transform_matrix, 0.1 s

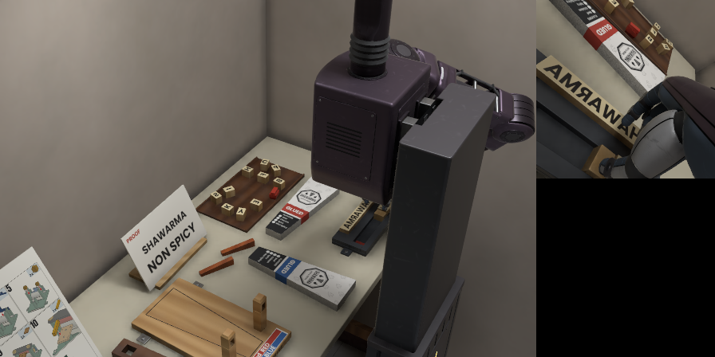R 141 -354 59, 0 1 -100, 100 -2 0, 25, tips 13 13 105, 12 64 105, 6 37 58, -8 34 51, -18 33 46. Base. Camera -364 965 1151, 43 -68 -59, -85 -53 -1
matrix: 0.015 1.000 -0.003 0.141 1.000 -0.015 0.007 -0.354 0.007 -0.003 -1.000 0.059; gripper: 0.025; thumb: 0.013 0.013 0.105; index: 0.012 0.064 0.105; middle: 0.006 0.037 0.058; ring: -0.008 0.034 0.051; little: -0.018 0.033 0.046
base: 0.000 0.000 0.000

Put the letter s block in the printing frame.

matrix: 0.050 0.999 -0.002 0.186 0.999 -0.050 0.008 -0.335 0.008 -0.002 -1.000 0.064; index: 0.012 0.065 0.105; middle: 0.005 0.037 0.062; ring: -0.008 0.034 0.053; little: -0.017 0.032 0.047
